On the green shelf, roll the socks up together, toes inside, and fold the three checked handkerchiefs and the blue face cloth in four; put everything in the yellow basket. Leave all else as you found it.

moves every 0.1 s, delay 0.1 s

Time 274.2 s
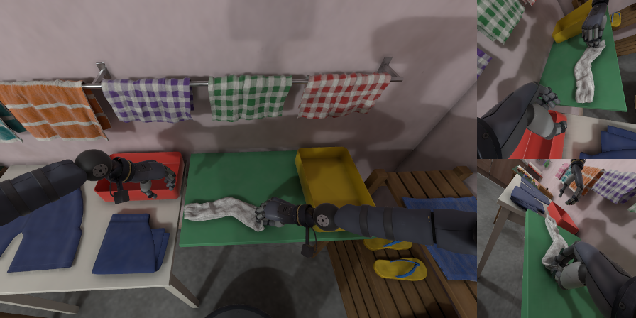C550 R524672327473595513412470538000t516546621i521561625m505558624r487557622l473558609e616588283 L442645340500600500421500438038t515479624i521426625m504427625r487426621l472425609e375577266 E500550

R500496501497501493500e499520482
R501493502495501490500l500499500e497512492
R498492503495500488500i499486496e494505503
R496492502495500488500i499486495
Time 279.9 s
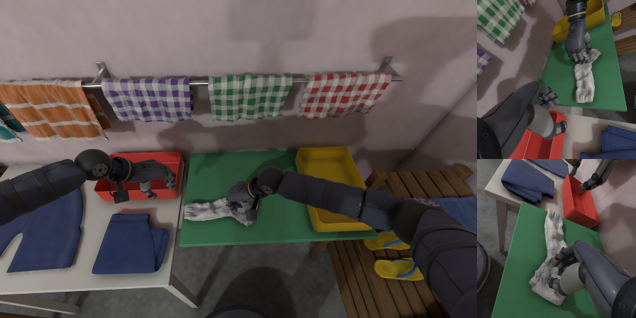C550 R504668336509600496409510539025t515527624i521567625m504567626r487568622l472570609e591599294 L442644340500600500421500438038t515479624i521426625m504427625r487426621l472425609e375577266 E500550

R495499503504500510500t500499500i500501500m500501500r501500500l500501500
R495499503504500509500t500496500i500503500m500503500r500503500l500504500
R497499503503500506500t500498500
R498499501502500504500
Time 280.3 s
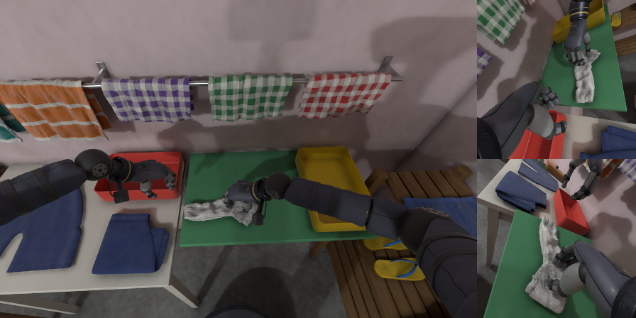C550 R501667337494600503408493539032t515523624i521570625m504571626r488571622l472573609e594602291 L442644340500600500421500438038t515479624i521426625m504427625r487426621l472425609e375577266 E500550

Rr500501500
hold
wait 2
R500499500
R500498500
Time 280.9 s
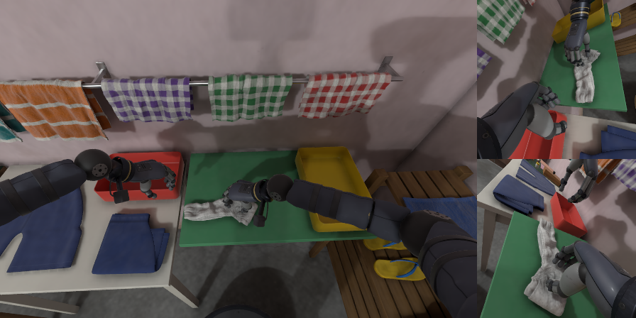C550 R500667338491599505409490539035t515522624i521572625m504572626r487573622l472575609e595602290 L442644340500600500421500438038t515479624i521426625m504427625r487426621l472425609e375577266 E500550

R500496500
R500495500499500500500
R501494500
R501494500
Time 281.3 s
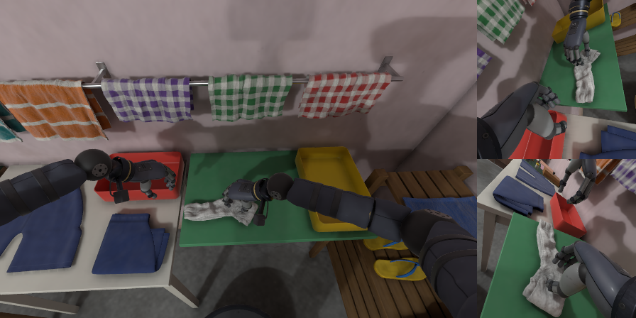C550 R500666338491599504409490539035t515522624i521572625m504572626r487573622l472575609e595601290 L442644340500600500421500438038t515479624i521426625m504427625r487426621l472425609e375577266 E500550

R500494500
R500495500
R500496500
R500497500
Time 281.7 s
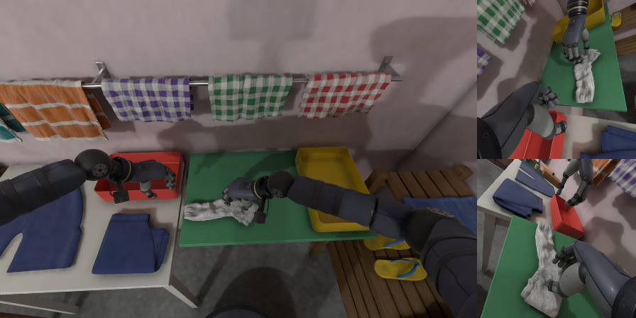C550 R500663338491599504409490539035t515522624i521572625m504572626r487573622l472575609e596601291 L442644340500600500421500438038t515479624i521426625m504427625r487426621l472425609e375577266 E500550

R501498500
hold
hold
hold
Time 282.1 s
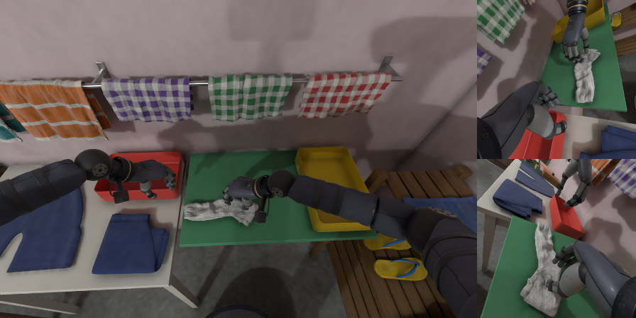C550 R501662338491599504409490539035t515522624i521572625m504572626r487573622l472575609e596600291 L442644340500600500421500438038t515479624i521426625m504427625r487426621l472425609e375577266 E500550

R503500498500501499500
R508501496499502499500
R514502493499502498500
R517502491499502497500
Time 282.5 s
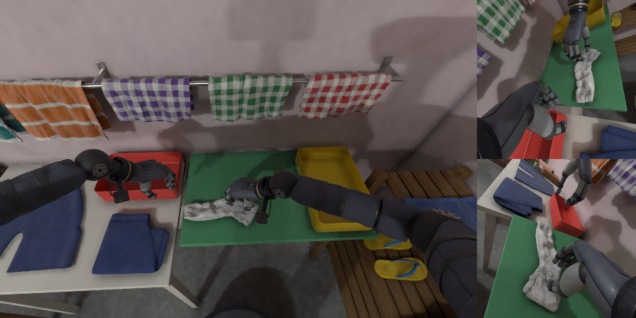C550 R503663337492600503409491541035t515522624i521572625m504572626r487573622l472575609e597600290 L442645340500600500421500438038t515479624i521426625m504427625r487426621l472425609e375577266 E500550

R518503491499503497500
R516503492499503498500e512496493
R512504493500502500500
R509506495501501503500
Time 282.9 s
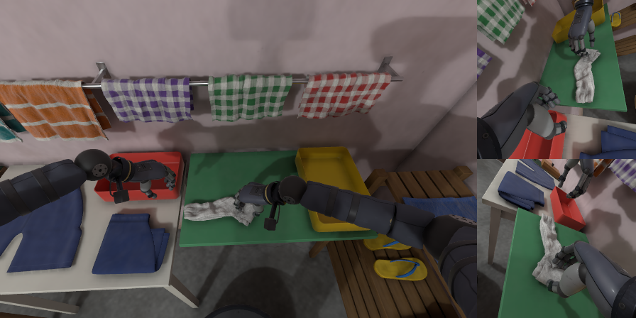C550 R511664333496600502411495545035t515522624i521572625m504572626r487573622l472575609e603600286 L442645340500600500421500438038t515479624i521426625m504427625r487426621l472425609e375577266 E500550

R506508497502500505500
R504508499503500506500
R502508499504500507500
R501509499504500507500
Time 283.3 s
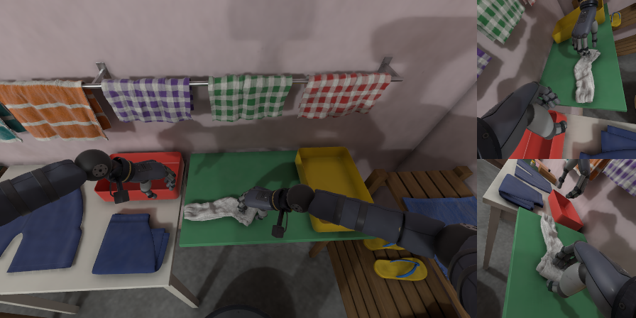C550 R512667332488599506412486545035t515522624i521572625m504572626r487573622l472575609e606600282 L442645340500600500421500438038t515479624i521426625m504427625r487426621l472425609e375577266 E500550

R501507500503500505500
R501505500502500504500
hold
hold
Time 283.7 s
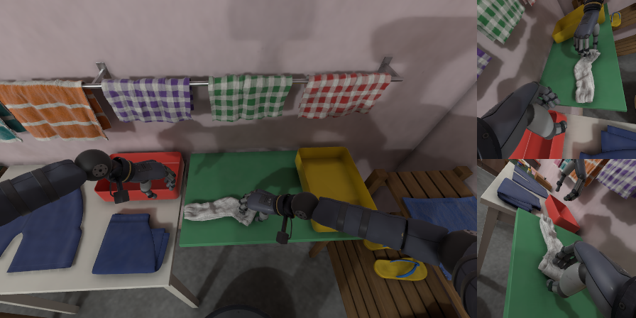C550 R513670332480597510413478544035t515522624i521572625m504572626r487573622l472575609e608601280 L442645340500600500421500438038t515479624i521426625m504427625r487426621l472425609e375577266 E500550

hold
hold
R499501500
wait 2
Rt501500500
hold
Rm501500499
hold
Rt501501500
Rt501502500i500499500r500494500l500494500
R499501500500500501500t501508498i500496499m499498500
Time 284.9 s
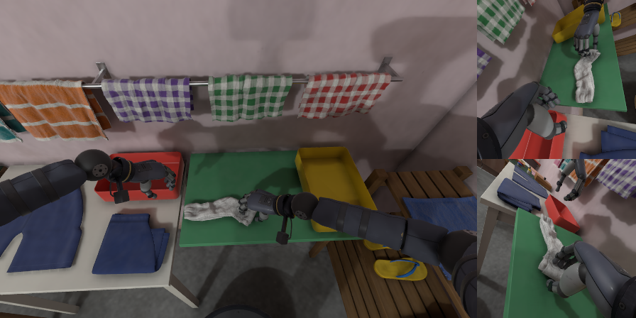C550 R513670332480598510413478544035t515522624i521572625m505572625r487573622l472575609e608601280 L442645340500600500421500438038t515479624i521426625m504427625r487426621l472425609e375577266 E500550

Rt501513498i500493499m499497500
R499501501501500501500t501518495i500491498m500495499l500498500
R498501501501500501500t501515496i500491498m500495499r500498500l500498500
R499501500501500501500t501511497i500493498m500495499r500497500l500497500
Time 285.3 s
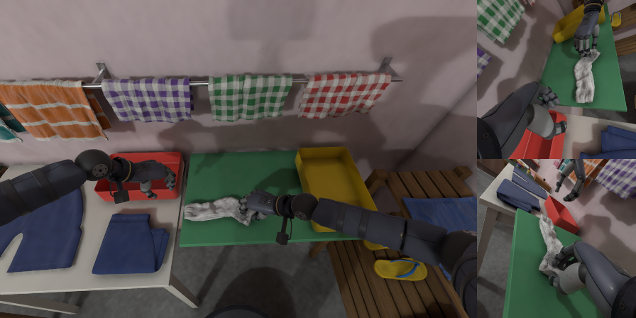C550 R512671332479597511413476544014t516537621i521564624m504568624r487567622l472569609e608601280 L442645340500600500421500438038t515479624i521426625m504427625r487426621l472425609e375577266 E500550

R499501500500500501500i499495499m500496500r500497500l500496500
R499501501500500501500i499495499m500497500r500497500
R499500501t500504499i500494499m500497500r500497500l500497500
R499500501t500505499i500494499m500497500r500497500l500497500
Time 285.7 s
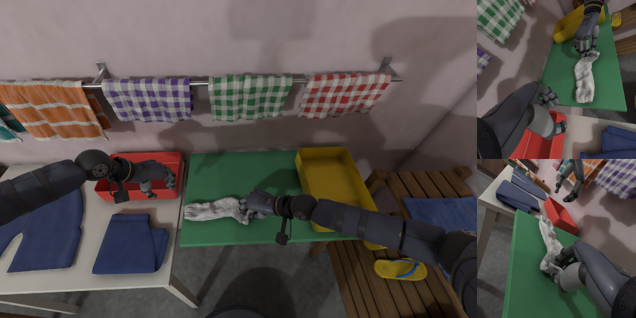C550 R511671333477597511414475544006t516542620i520561623m504563624r487563622l472565609e607602280 L442645340500600500421500438038t515479624i521426625m504427625r487426621l472425609e375577266 E500550

R498500501t501506498i500494499m500497500r500497500
R498500501t501507498i500493499m500497500r500497500l500498500
R498500501499500499500t501508497i500493498m500497499r500497500l500498500
Ri500492498m500497499l500498500
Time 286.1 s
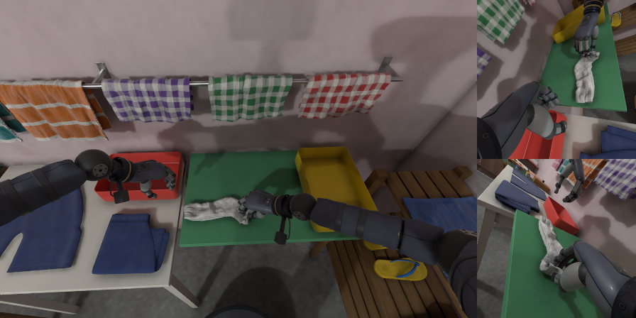C550 R511671333477597511414475544004t516542621i521560624m504561624r487560622l472562609e607602280 L442645340500600500421500438038t515479624i521426625m504427625r487426621l472425609e375577266 E500550

R499500501500499499500t501509497m500497499r500498500l500498500
R499500500499500498500
R499500500498500497500m500497500r500498500l500499500
R499500500498500497500t501510496i499491497m500496499l500498500
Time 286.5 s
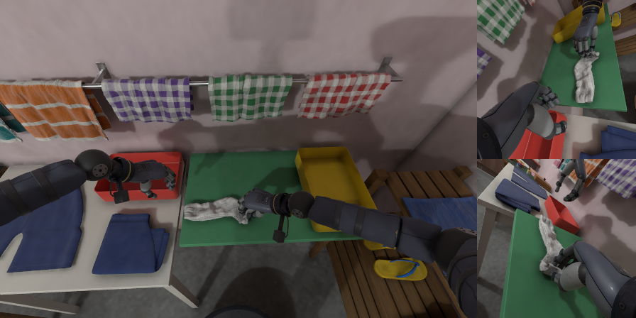C550 R510670333480598510413478544003t516542621i521560625m504560624r487558622l472560609e606602281 L442645340500600500421500438038t515479624i521426625m504427625r487426621l472425609e375577266 E500550

R499500500499500497500
R499500500499500497500r500498500
R499500500498500497500
R500500501498500497500t501511496
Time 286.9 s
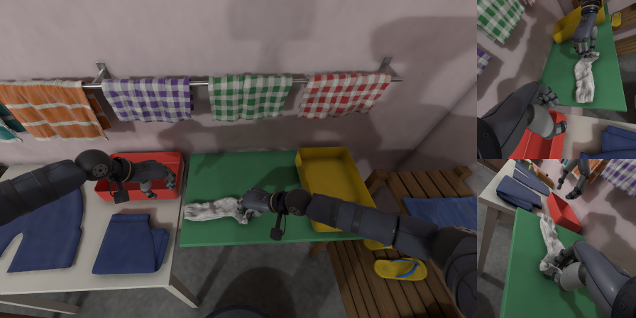C550 R510670333484598508412483544003t516542621i521559625m504559624r487556622l472558609e605602282 L442645340500600500421500438038t515479624i521426625m504427625r487426621l472425609e375577266 E500550

R500500501499500497500
R500500500
Rm500496499
hold
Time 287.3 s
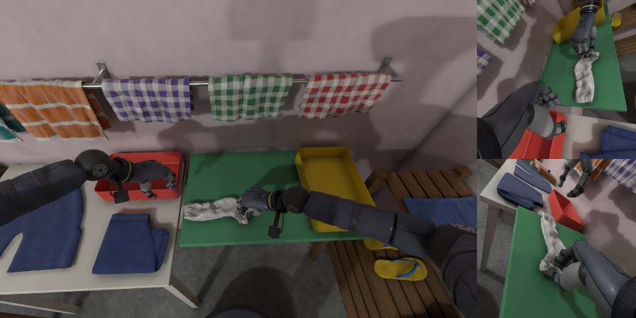C550 R510670333488599506411486544003t516542622i521560625m504559624r487556622l472558609e604602283 L442645340500600500421500438038t515479624i521426625m504427625r487426621l472425609e375577266 E500550

Ri499490497l501499500
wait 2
Rt501512496i500490497
Rm501496499r500499500
Rl500499500
Rt501513495i500489496m501495498r500498499
R500499500499500499500
R499496500498499497500l500499500
R497493501497498494500
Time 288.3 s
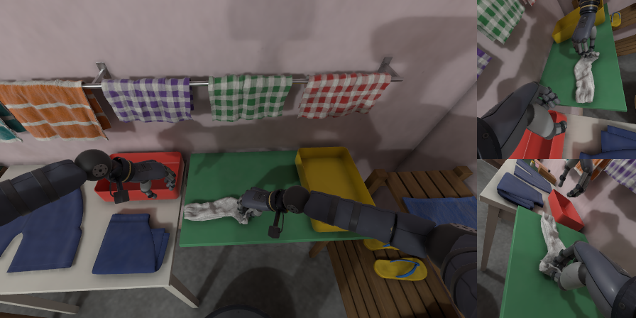C550 R510670333488599506411487545002t516542622i522559625m504559625r487554621l473556609e604602283 L442645340500600500421500438038t515479624i521426625m504427625r487426621l472425609e375577266 E500550

R496490502496498492500
R495487502496497490500
R494488502495496489500
R493490503495496489500
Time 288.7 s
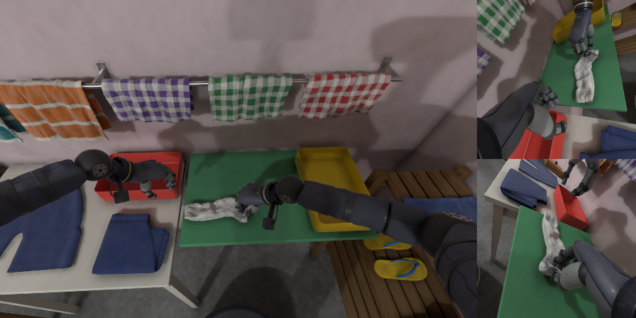C550 R509666334500600500409500542002t516542622i522559625m504558625r487554621l473555609e600599289 L442645340500600500421500438038t515479624i521426625m504427625r487426621l472425609e375577266 E500550

R492491504496495489500
R491492504496494489500
R490493504495494489500
R490494503496495490500
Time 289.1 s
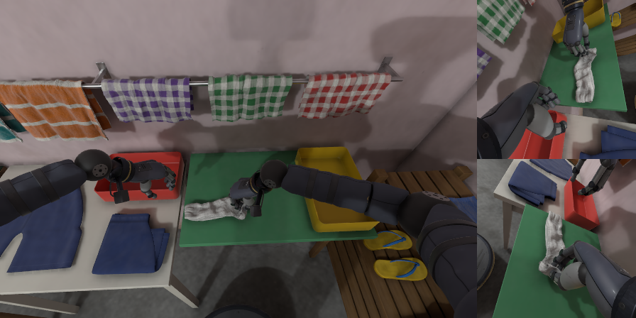C550 R506662335517598494408518534002t516541622i522559625m504558625r487554621l473555609e592595298 L442645340500600500421500438038t515479624i521426625m504427625r487426621l472425609e375577266 E500550

R493495502497496492500
R496496502498497495500
hold
hold
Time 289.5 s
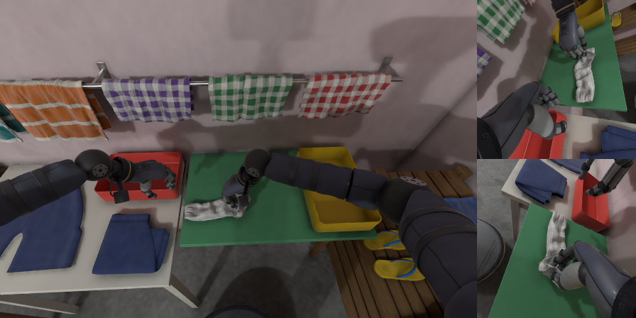C550 R504659336529595491409531527002t516541622i522559625m505558625r487554621l473555609e583592303 L442645340500600500421500438038t515479624i521426625m504427625r487426621l472425609e375577266 E500550

hold
hold
R498499500500499498500
R495497501499497496500
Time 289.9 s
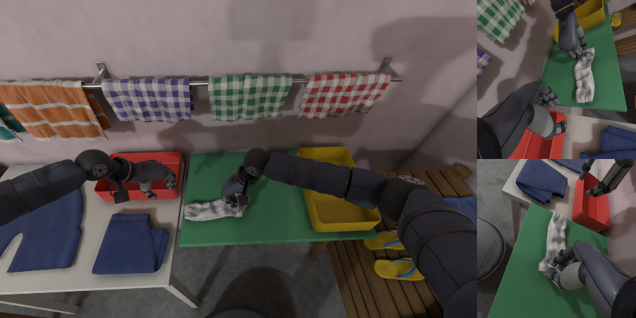C550 R503659336530595491409531527002t516541622i522559625m505558625r487554621l473555609e583592303 L442645340500600500421500438038t515479624i521426625m504427625r487426621l472425609e375577266 E500550

R493497501499495494500
R491498501499493492500
R490499501499493492500
R490501501499495493500
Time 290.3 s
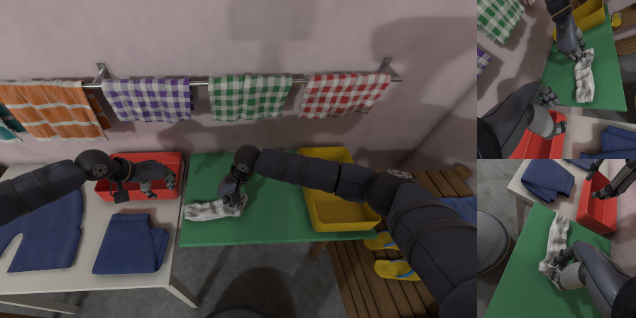C550 R501658336539592492410539520002t516541622i522558625m505558625r487554621l473555609e576590307 L442645340500600500421500438038t515479624i521426625m504427625r487426621l472425609e375577266 E500550

R491504500499495493500
R490505500499495493500
R490505500499495493500
R490505500499495493500
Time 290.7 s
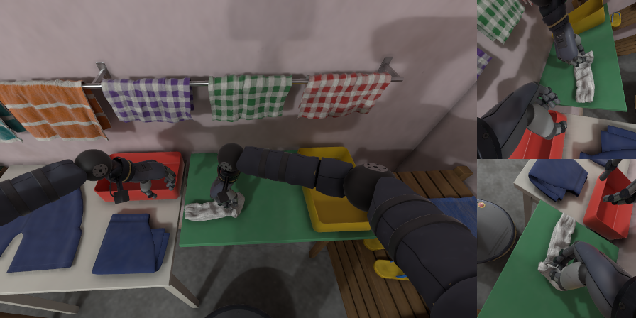C550 R497659337549587494414549512002t516542622i522558625m505558624r487554621l473555609e566589309 L442645340500600500421500438038t515479624i521426625m504427625r487426621l472425609e375577266 E500550

R491506500499495494500
R491506500499496495500
R492507499500496496500
R493507499500496496500
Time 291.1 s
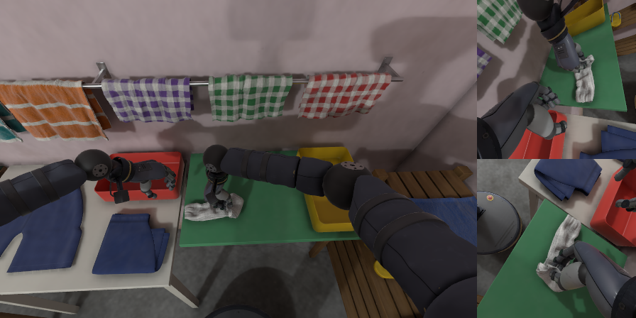C550 R493662337557582496418558505001t516542622i522558625m505558624r487554621l473555609e555589309 L442645340500600500421500438038t515479624i521426625m504427625r487426621l472425609e375577266 E500550

R493508499500496496500
R493508499500496496500
R494506499500497497500
R496504500500498498500
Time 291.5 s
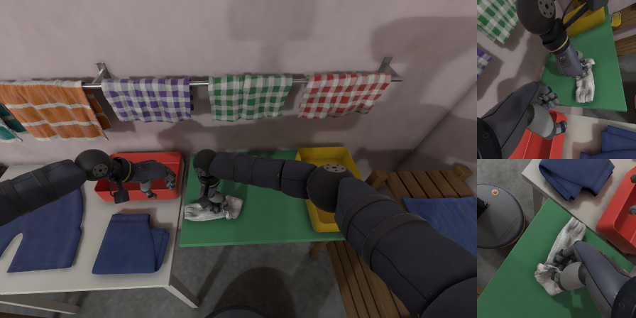C550 R490665337563578500422563500001t516542622i522558625m505558624r487554621l473555609e547589308 L442645340500600500421500438038t515479624i521426625m504427625r487426621l472425609e375577266 E500550

R498502500
hold
hold
hold
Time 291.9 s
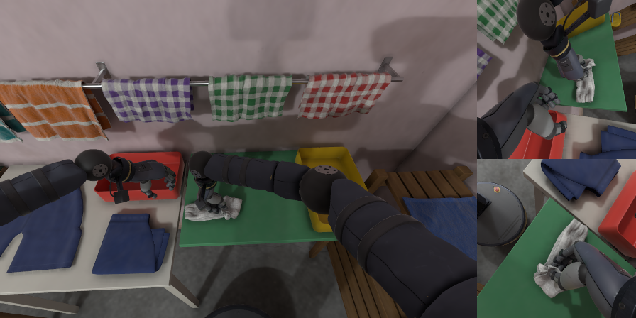C550 R489666337564577501423564498001t516542622i522558625m505558624r487554621l473555609e544590307 L442645340500600500421500438038t515479624i521426625m504427625r487426621l472425609e375577266 E500550

hold
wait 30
R502500500500499502500
R503500499501499505500t501512496i499490497m500496499
R502500499500500508500t500510496i499492497m500497499
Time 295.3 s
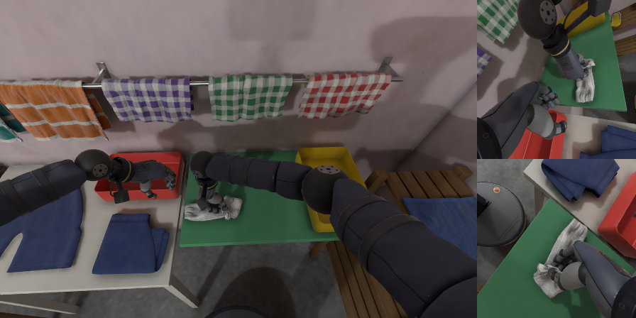C550 R490666337562578502422562498001t516542622i522558625m505558624r487554621l473555609e546590307 L442645340500600500421500438038t515479624i521426625m504427625r487426621l472425609e375577266 E500550

R501500500500500509500t500509497i499492498
R500501500500500509500t500505498i499494498m500498499r500501500l500502500
R498501500500500510500t499496500i499500499m500502500r500506501l500506500e516502500
R498501500500500511500t499490502i500504500m500505501r500509500l500509500
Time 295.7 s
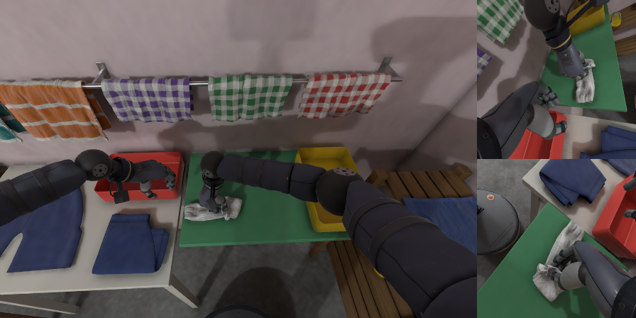C550 R489667337551586502414551498002t516541623i521558625m504558625r487554621l473556609e553591308 L442645340500600500421500438038t515479624i521426625m504427625r487426621l472425609e375577266 E500550

R499500500500500512500l500507500
R499500499499500512500t499488501i500507500m500506500r500508500l500508500
R499500500499500513500t500495500i500504500m500503500r500504500l500504500
R499500500500500513500t500494500i500506500m500506500r500506500l500506500
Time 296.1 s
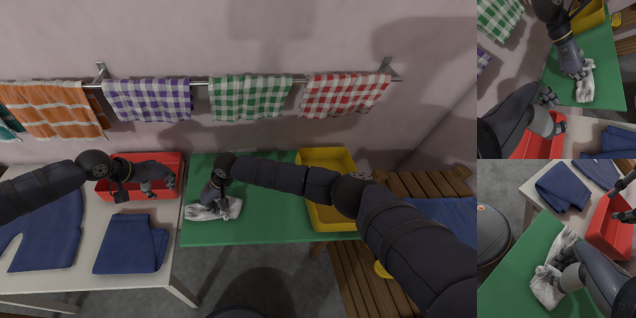C550 R488667337535594501406535498020t515529624i521564625m504564625r487565621l473566609e561594307 L442645340500600500421500438038t515479624i521426625m504427625r487426621l472425609e375577266 E500550

R499500500500500513500i500503500m500504500r500503500
R499500499500500513500t500495500i500505500m500506500r500505500l500506500
R499501500500500513500t500497500m500503500l500503500
R499500500499500514500t500495500i500505500m500505500r500505500l500505500
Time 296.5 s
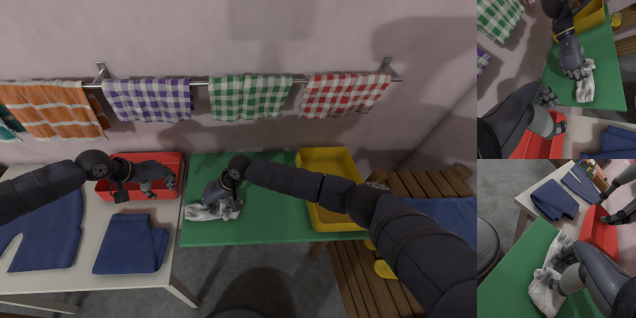C550 R486667337515599501401515498030t515524624i521569625m504570625r487570621l473572609e570598303 L442645340500600500421500438038t515479624i521426625m504427625r487426621l472425609e375577266 E500550

R500499500499500513500
R500497500500500508500m500502500
R500495500
R500494499500500501500
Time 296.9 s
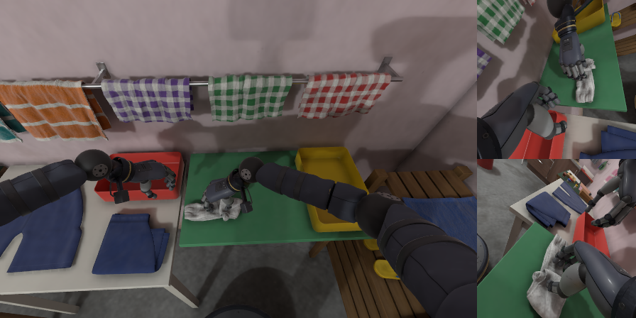C550 R485667337500600501400500498038t515521624i521573625m504573625r487574621l472576609e575601299 L442645340500600500421500438038t515479624i521426625m504427625r487426621l472425609e375577266 E500550

R501494500500500501500
R501494500500500501500
R500494500500500501500
R500494500500500501500
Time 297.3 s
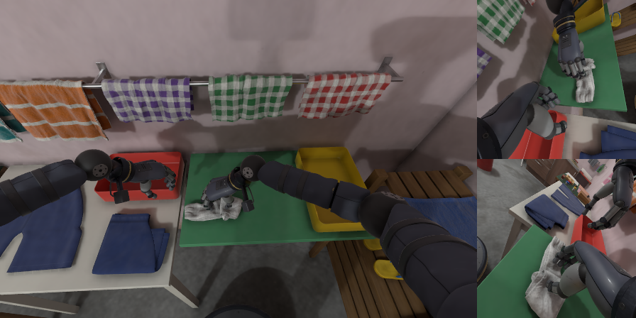C550 R486664337498600501400498497038t515520624i521573625m504573625r487574621l472576609e576601299 L442645340500600500421500438038t515479624i521426625m504427625r487426621l472425609e375577266 E500550

R500494500500500501500
R500494500500500501500
R500494499500500501500
R501494499500500501500
